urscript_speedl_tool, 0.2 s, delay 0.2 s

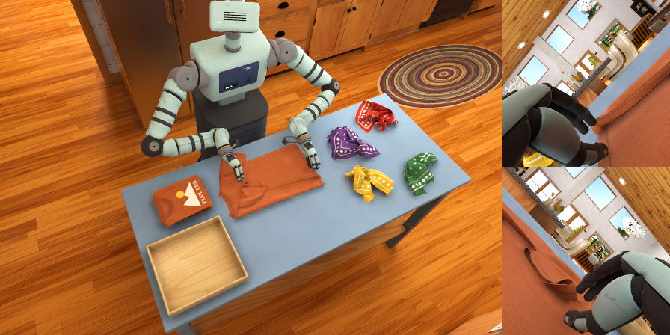R -18 1226 786, 26 82 -52, 36 -58 -73, 23, tips 13 22 105, 18 57 105, 3 57 106. L 310 1229 851, 25 82 -51, -37 57 73, 22, tips 13 -22 105, 18 -57 105, 3 -57 106. Base. Camera 2098, 2 82 57, 100 -3 0

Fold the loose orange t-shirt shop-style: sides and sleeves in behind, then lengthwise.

speedl(in_tool([-0.001, 0.010, -0.075, 0.43, 0.01, 0.00]), a=5) # right
rq_move(183) # right
set_thumb([0.000, 0.000, 0.000]) # right
set_index([0.000, 0.000, 0.000]) # right
set_middle([0.000, 0.000, 0.000]) # right
speedl(in_tool([-0.010, 0.010, -0.076, -0.41, 0.03, -0.02]), a=5) # left
rq_move(184) # left
set_thumb([0.000, 0.000, 0.000]) # left
set_index([0.000, 0.000, 0.000]) # left
set_middle([0.000, 0.000, 0.000]) # left
set_base([0.000, 0.000, 0.00])
